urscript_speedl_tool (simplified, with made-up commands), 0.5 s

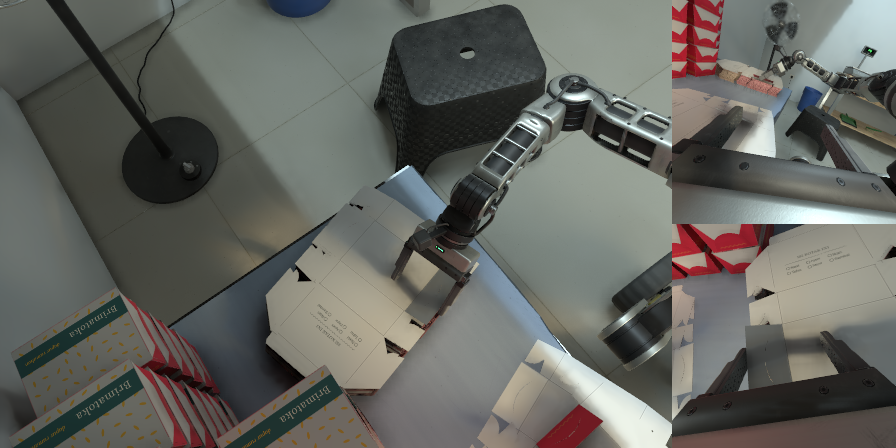R 54 1034 305, -42 73 -53, -75 5 66, 97. L 481 964 24, -70 7 71, 70 -14 70, 110. Camera 1636, -9 92 39, 100 10 0

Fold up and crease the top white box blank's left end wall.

right: speedl(in_tool([0.018, 0.017, -0.018, 0.37, 0.00, 0.32]), a=5)
right: rq_move(47)
left: speedl(in_tool([0.000, 0.000, 0.000, 0.00, 0.00, 0.00]), a=5)
left: rq_move(0)
